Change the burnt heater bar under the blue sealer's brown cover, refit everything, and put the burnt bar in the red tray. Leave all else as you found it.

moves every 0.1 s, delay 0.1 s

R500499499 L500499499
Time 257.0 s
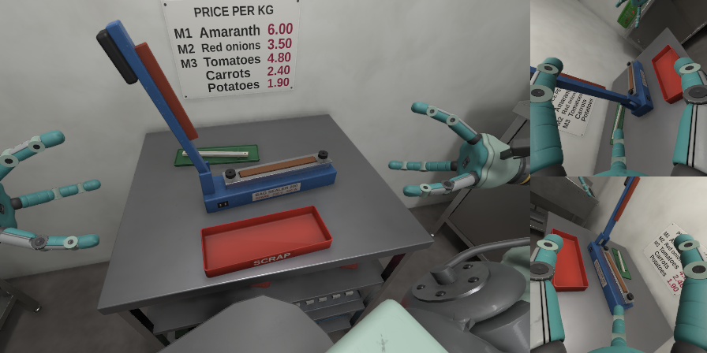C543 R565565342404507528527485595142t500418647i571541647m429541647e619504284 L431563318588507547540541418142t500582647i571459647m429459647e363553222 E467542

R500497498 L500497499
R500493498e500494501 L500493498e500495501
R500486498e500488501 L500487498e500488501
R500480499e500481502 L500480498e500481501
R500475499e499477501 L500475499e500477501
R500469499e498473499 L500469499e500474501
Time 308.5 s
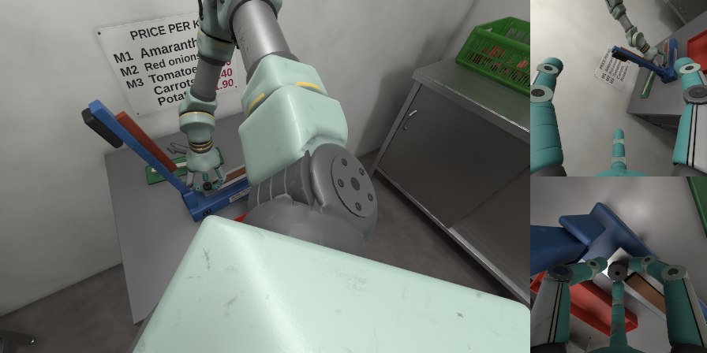C551 R456647367493600495568509573034t500475646i521512646m478512647e491524372 L394560256538507592583541463142t500582647i571459647m429459647e402551138 E427551

R502497498499514499500i501501500m500501500
R502496497498528499500
R501495497497544498500
R501496498496554497500e496497498
R501497499495560497500e493497497
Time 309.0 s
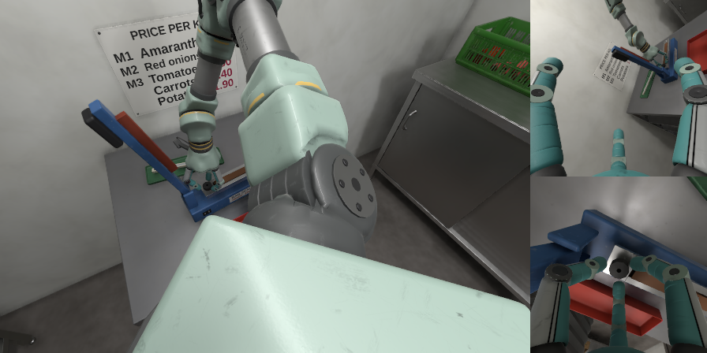C551 R457646367492600495591509541035t500474646i522513646m478513647e491523372 L394560256538507592583541463142t500582647i571459647m429459647e402551138 E427551

R501498499495561497500
R501498499495561497500
R501498498495562497500
R501498499496562497500e489498496
R501499498496562497500e487498495
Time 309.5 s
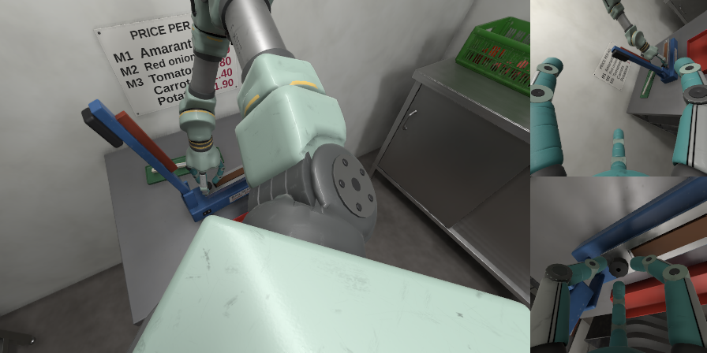C551 R457645367492600495580503441035t500474646i522513646m478513647e487520370 L394560256538507592583541463142t500582647i571459647m429459647e402550138 E427551

R502499498495561496500e485497494
R502499498495561497500
R501498499495562497500
R500499499495562497500
R501499499495561497500
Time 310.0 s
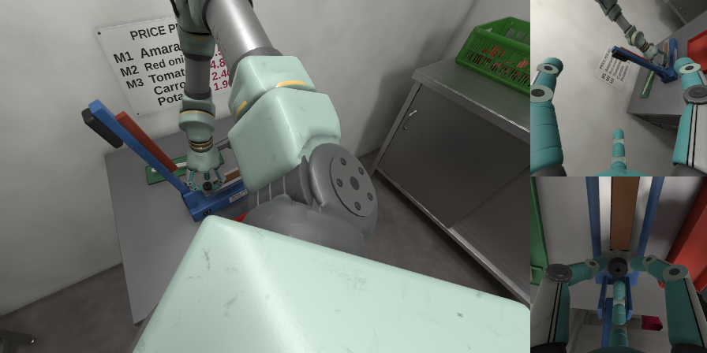C551 R457645367492600495506495400035t500474646i522513646m478513647e480518367 L394560256538507592583541463142t500582647i571459647m429459647e403551138 E427551

R501499499495561497500
R501498499495561497500
R501499499495561497500
R501500499495561497500
R501502499495560497500t500504500i497498500m503497500
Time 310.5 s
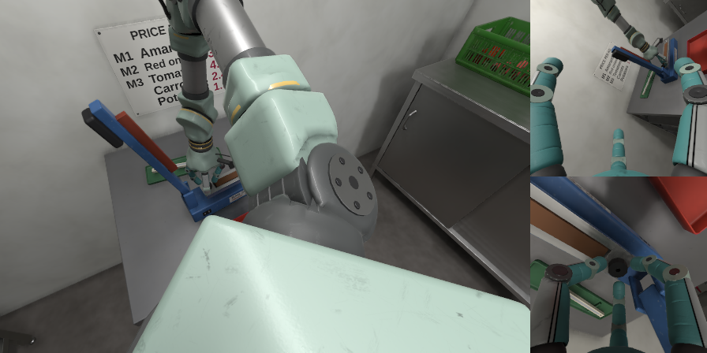C551 R457645367492600495421491439035t500474646i522513646m478513647e476517365 L394560256538507592583541463142t500582647i571459647m429459647e402551138 E427551

R501502499496554497500t500505500i496498500m504497500
R501502499497544497500m504497500
R501501499498527498500t500505500i496498500m504497500
R501500499499512500500t500501500i500499500m501499500
Rt500503498i496497498m505497497
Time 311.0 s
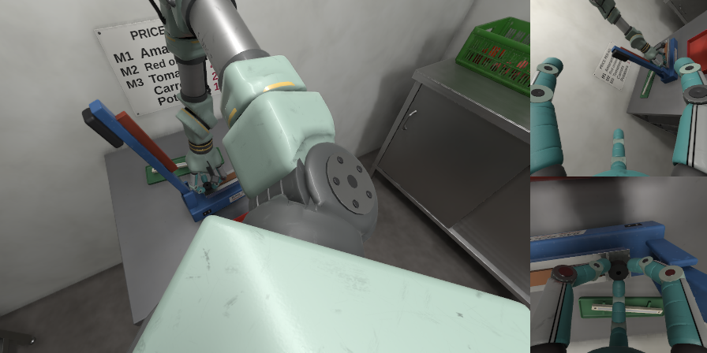C551 R457647367493600495400493504025t500480647i518511646m482511647e473518364 L394560256538507592583541463142t500582647i571459647m429459647e403551138 E427551

Rt500507496i491495495m510494494
Rt500511495i486492493m515490492
R501499499500497500500i486492493m515490492
R501498499501486500500t500508497i490494495m512491494
R502498498502472501500t500506497i492495496m509493495
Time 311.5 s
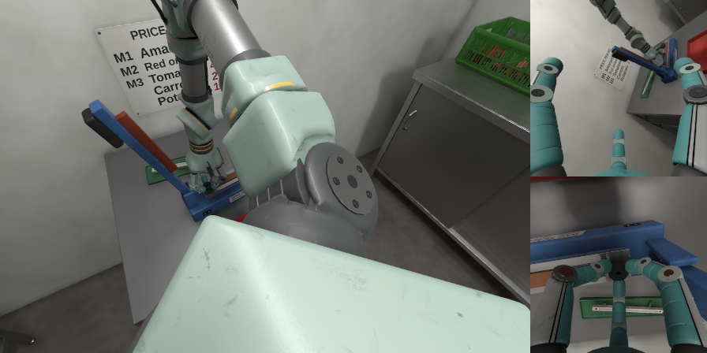C551 R457647367492600495400492503021t500481645i516509645m484510646e474519364 L394560256538507592583541463142t500582647i571459647m429459647e403551138 E427551

R502498498504456502500i493495496
R502498498504446503500m510494495
R501498499505440503500t500508497i492493496m513493494
R501498499505439503500t500509496i491492495m515493493
R501498499505438504500t500510496i490491494m516492492
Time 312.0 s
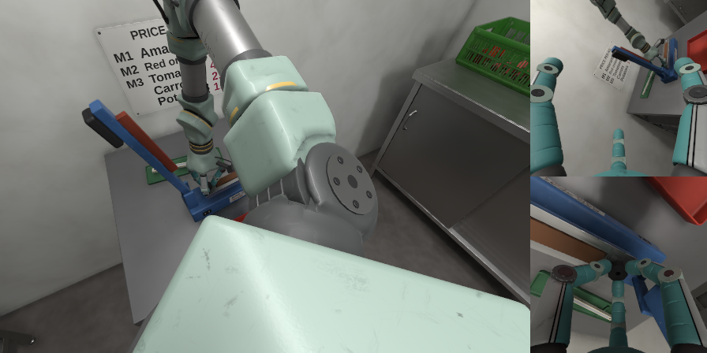C551 R457647366493600495425491434022t500481645i515510645m482510646e475519364 L394560256538507592583541463142t500582647i571459647m429459647e403551138 E427551

R501498499505439504500
R501498499505439504500
R501498499505439503500e510503506
R501498499505439503500
R501498499505439503500
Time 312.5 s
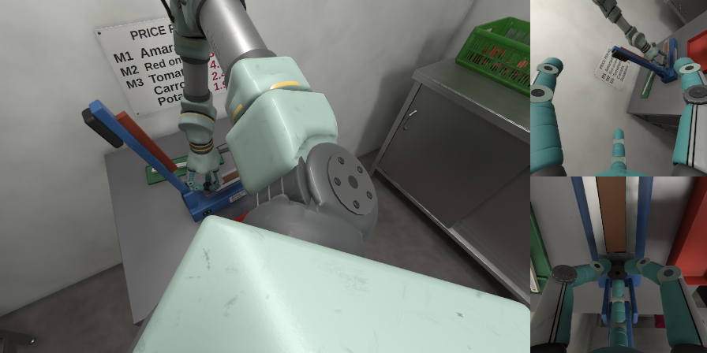C551 R457647367493600495513495401021t500480646i515509644m483509646e477519366 L394560256538507592583541463142t500582647i571459647m429459647e403551138 E427551

R501498499505439504500
R500498499505439504500
R500498498505439504500t500512494i491493495
R500498498505438504500
R500498498505438504500
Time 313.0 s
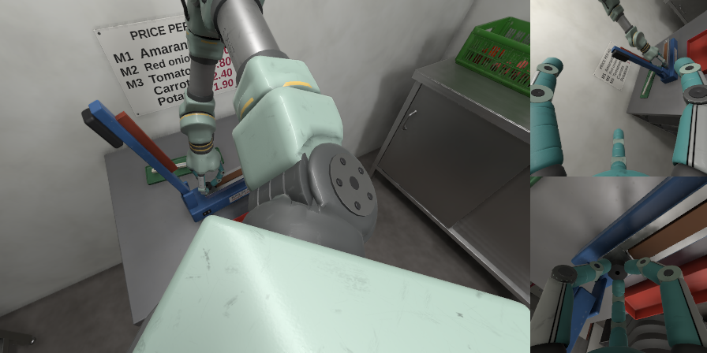C551 R457647367493600495589504454021t500480646i515508644m484509646e484521369 L394561256538507592583541463142t500582647i571459647m429459647e402551138 E427551

R500498498505438504500
R500498498505439503500
R500498498505440503500t500509496i492494497m510493495
R500498497504446503500t500503499i497498499m503498499
R501498497503455503500t500499500i501500500m499500500
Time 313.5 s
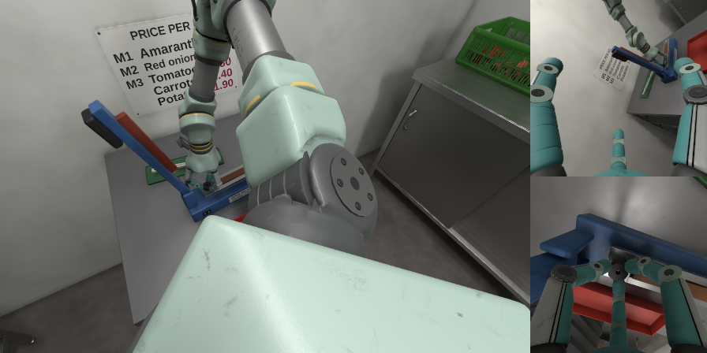C551 R457647367493600495588508547022t500480646i516509645m484510646e488523371 L394561256538507592583541463142t500582647i571459647m429459647e402551138 E427551

R501498497502472502500t500498500i501501500m498501500
R501498498501490501500t500496500i502501500m497501500
R501497498499511500500i502500499m498501500
R501495498498528499500
R502495498496544498500e497498498
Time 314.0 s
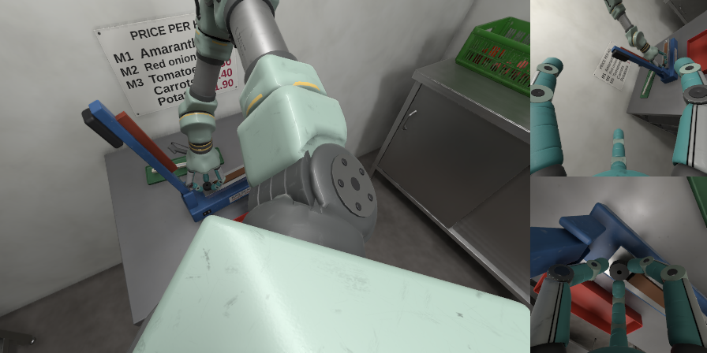C551 R457646367492600495578509561029t500476646i519511644m481511646e490523372 L394561256538507592583541463142t500582647i571459647m429459647e402551138 E427551

R502496499496554497500i500500501m498501500e494496497
R502497499495560497500t500499500i502501501e493498497
R501498499495561497500t500498501i502502502m498501501
R501499498495562497500i502502501m498501500
R501499498495562496500
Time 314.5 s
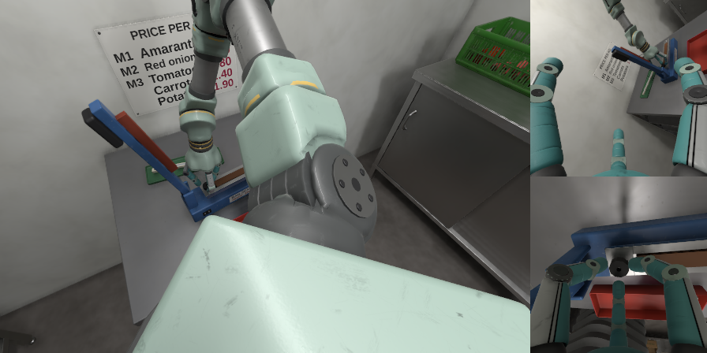C551 R457645367492600495599507485033t500475646i521512646m479512646e488521371 L394560256538507592583541463142t500582647i571459647m429459647e402551138 E427551

R501499498495562496500i501501501
R501499499495561497500
R501499499496561497500
R501498499496561497500
R501498499495561497500
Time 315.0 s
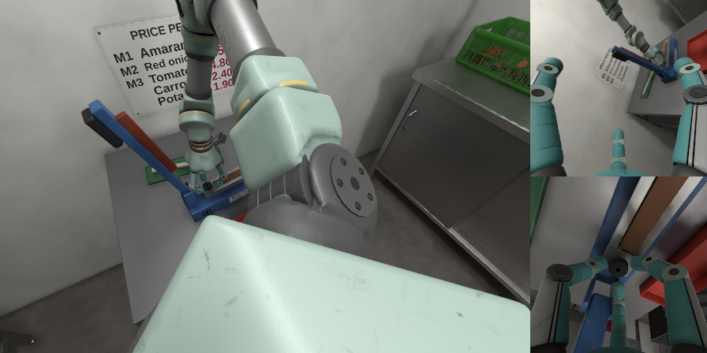C551 R457645367493600495535498406035t500474647i522513647m479513646e480518367 L394560256538507592583541463142t500582647i571459647m429459647e402551138 E427551

R501498498495561497500m499500501
R501499499495562497500
R501499499495561497500
R501499499495561497500
R501499499495561497500
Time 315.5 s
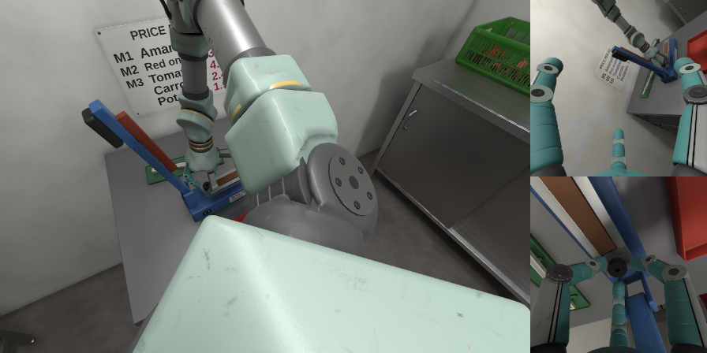C551 R457645367492600495450491414036t500474647i522513647m478513647e477517365 L394560256538507592583541463142t500582647i571459647m429459647e403551138 E427551

R501500499495561497500
R501501499495560497500t500505500i496497500m504498500
R501502499496553497500t500506500i495497500m505497500
R501502499497544497500t500506500
R501502499498527499500t500501499i498499499m501499499
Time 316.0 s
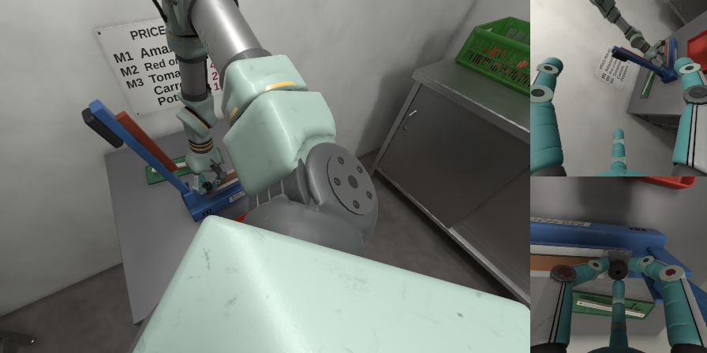C551 R457646367492600495401492488027t500479647i519511647m481511647e474518364 L394560256538507592583541463142t500582647i571459647m429459647e403551138 E427551

R501500499499512500500t500504498i494497497m506496497
Rt500508496i490494495m510493495
R501499499500500500500t500506498i493496497m507495497
Rt500506498i493496497m508494496
R501498499500498500500t500508497i490494496m511492495
R502498499501486501500
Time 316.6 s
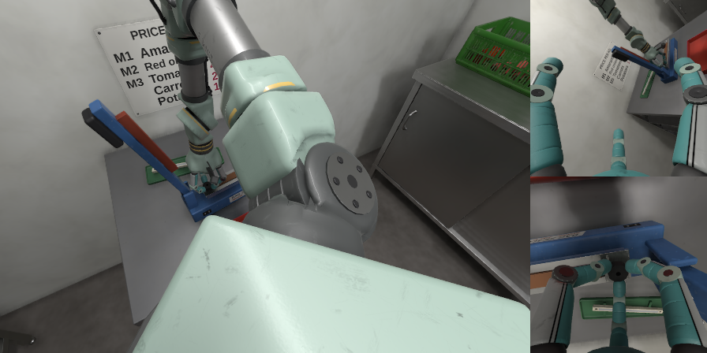C551 R457647366492600495400493505022t500481646i516509646m483511646e474519364 L394560256538507592583541463142t500582647i571459647m429459647e403551138 E427551

R502498499502471501500
R502498499504456502500i491494495
R502499499505446503500
R502499499505441503500
R501498499505439503500i491493495m513493494
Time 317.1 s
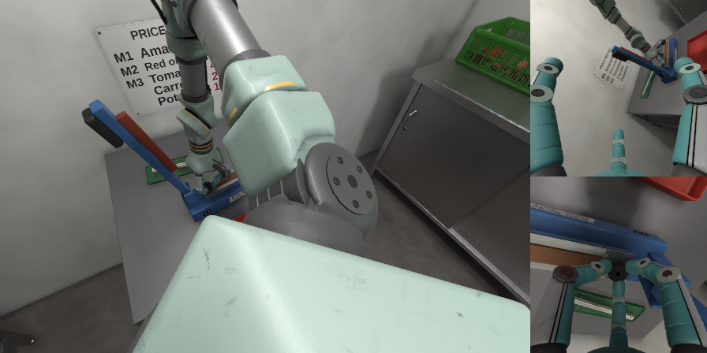C551 R457647366492600495410491458022t500482646i515510646m482510646e474519364 L394560256538507592583541463142t500582647i571459647m429459647e403550138 E427551

R501498500505439503500t500510495i490492494m515492492
R501498500505439503500t500511495i489491493m517492491e508503505
R500498499505439503500t500508497i493493496m512494494
R500498499505438504500
R500498499505437504500i494494497
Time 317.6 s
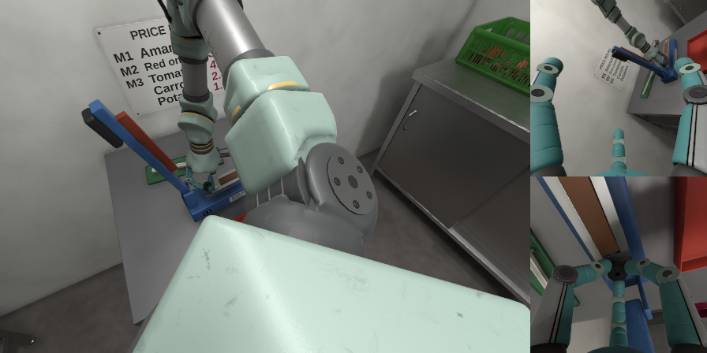C551 R457647367493600495493494400022t500481646i515509645m482510646e477519366 L394560256538507592583541463142t500582647i571459647m429459647e403551138 E427551

R500498499505439504500t500510495i492494495m513494493
R500498499505439503500t500509496i493495497m512495494
R500498498505439503500
R500498498505439503500t500510495i491494496m512493493
R500498498505439504500t500512495i489493495m514491493
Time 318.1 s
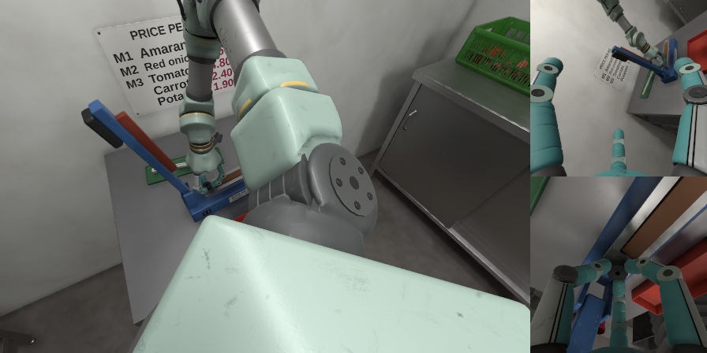C551 R457647367493600495572502431022t500481646i515509645m483511646e483521369 L394560256538507592583541463142t500582647i571459647m429459647e402551138 E427551

R500498498504438504500t500513494i487492494m515491492
R500498497504438504500
R500498497505438504500m514491492
R500498497505440504500t500510496i491494496m511493495
R500498497504446503500t500503499i497498499m504497499
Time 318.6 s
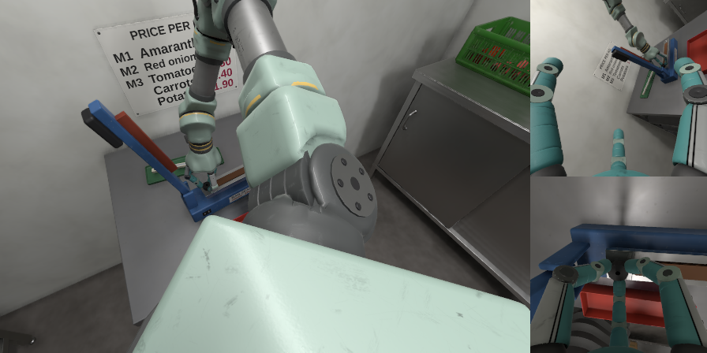C551 R457647367493600495597508521021t500481646i516508645m484510646e489523371 L394560256538507592583541463142t500582647i571459647m429459647e402551138 E427551

R500498496503456502500t500499500i501500500m499500500
R500498497502473502500t500498500i501501500m498501500
R501498497501490501500t500496500i502501500m497501500
R501497498499511500500t500495500i503500500m497502500
R502495498497528498500m497501500
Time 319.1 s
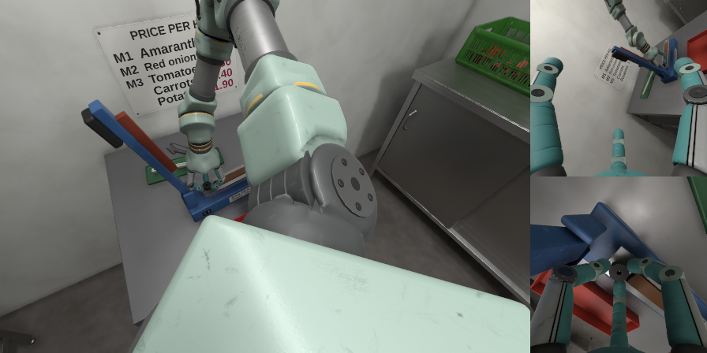C551 R456646367492600495569509572027t500479647i518511646m482512646e490523372 L394560256538507592583541463142t500582647i571459647m429459647e402551138 E427551

R502495498496544498500i502500499m498501500
R502496498496554497500e494496497
R502497499496560497500i502501500m499500500e490496496
R501498499495561497500t500499500i502501501m499500500
R501499498495562497500i502501501
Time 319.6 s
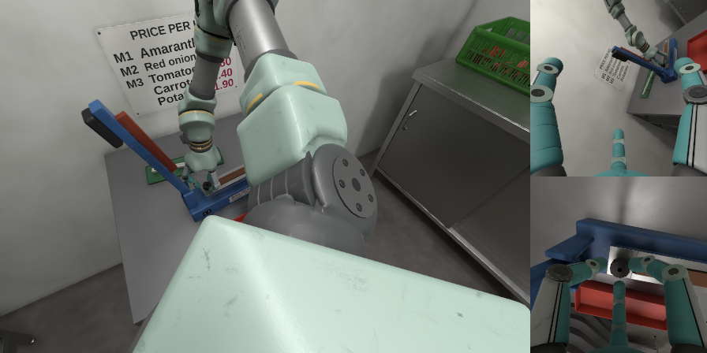C551 R457645367492600495599508514033t500475647i521511645m479513646e489521371 L394560256538507592583541463142t500582647i571459647m429459647e402551138 E427551

R501499499495561497500i501501501m499500500e487497495
R502499499495561496500
R501499499495561497500
R501499498496562497500
R501498498496562497500
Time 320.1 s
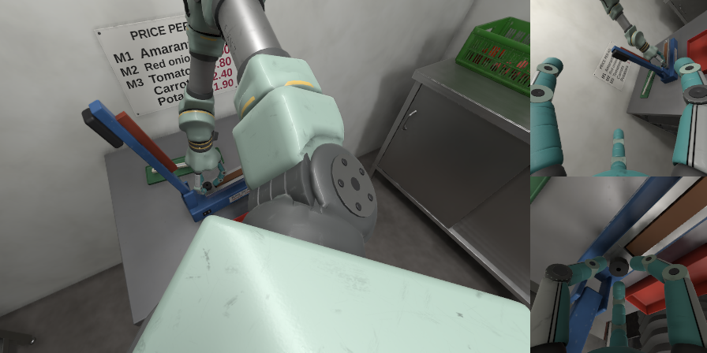C551 R457645367492600494568501427035t500474647i522513647m478513646e484520369 L394561256538507592583541463142t500582647i571459647m429459647e402551138 E427551

R501498498495561497500
R501499498495561497500
R502499499495561497500
R501499499495561497500
R501498499495561497500
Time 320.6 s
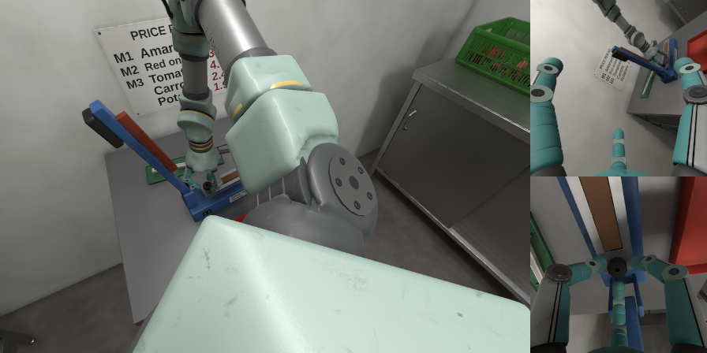C551 R457645367492600495478493403035t500474647i522513647m478513646e477518365 L394561256538507592583541463142t500582647i571459647m429459647e403551138 E427551

R501499499495561497500
R501500499495561497500
R501502499495560497500t500504500i496498500m503498500
R501502500496553497500t500505500
R501502500496544498500t500505500i495498500m503498500
